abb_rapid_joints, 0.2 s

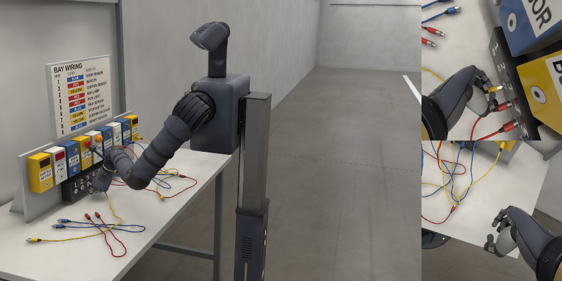R joints -34 66 42 110 78 -95 17, 312 -490 208, -50 21 -84, 84 -12 -53, 10, tips 18 29 107, 17 65 108, 6 43 75, -10 40 66, -22 39 60. L joints 36 5 -53 73 6 -77 156, 617 6 33, 54 -52 -66, -7 -81 58, 2, tips 18 -34 106, 18 -58 108, 7 -45 62, -11 -43 55, -22 -42 50. Torso joints 830. Base. Camera -420 1534 803, 29 -91 -29, -95 -31 2
T_ROB_R: MoveAbsJ [-34.3,65.6,42.1,110.3,78.0,-94.9,16.6], vmax, fine, tool0;
T_ROB_R: g_MoveTo 10.3;
T_ROB_R: Set_thumb [17.7,29.1,106.6];
T_ROB_R: Set_index [17.4,65.4,108.1];
T_ROB_R: Set_middle [6.2,43.5,74.5];
T_ROB_R: Set_ring [-10.1,40.1,66.0];
T_ROB_R: Set_little [-21.7,38.8,59.8];
T_ROB_L: MoveAbsJ [35.7,5.1,-53.0,72.8,6.2,-76.6,156.2], vmax, fine, tool0;
T_ROB_L: g_MoveTo 2.2;
T_ROB_L: Set_thumb [17.7,-34.3,106.0];
T_ROB_L: Set_index [18.4,-58.1,108.0];
T_ROB_L: Set_middle [6.7,-44.9,61.9];
T_ROB_L: Set_ring [-10.6,-43.3,55.2];
T_ROB_L: Set_little [-22.0,-42.0,50.2];
Set_torso [830.5];
Set_base [0.0,0.0,0.0];

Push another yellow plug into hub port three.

T_ROB_R: MoveAbsJ [-34.3,65.7,41.9,110.2,78.0,-94.8,16.6], vmax, fine, tool0;
T_ROB_R: g_MoveTo 10.7;
T_ROB_R: Set_thumb [17.8,28.4,106.8];
T_ROB_R: Set_index [17.3,65.8,108.0];
T_ROB_R: Set_middle [6.1,43.5,74.7];
T_ROB_R: Set_ring [-10.1,40.0,66.0];
T_ROB_R: Set_little [-21.5,38.8,59.8];
T_ROB_L: MoveAbsJ [36.2,4.7,-52.8,71.5,6.3,-76.0,155.9], vmax, fine, tool0;
T_ROB_L: g_MoveTo 0.0;
T_ROB_L: Set_thumb [18.8,-44.4,101.2];
T_ROB_L: Set_index [20.3,-47.9,102.7];
T_ROB_L: Set_middle [6.7,-45.0,61.8];
T_ROB_L: Set_ring [-10.8,-43.4,55.0];
T_ROB_L: Set_little [-22.3,-42.7,49.7];
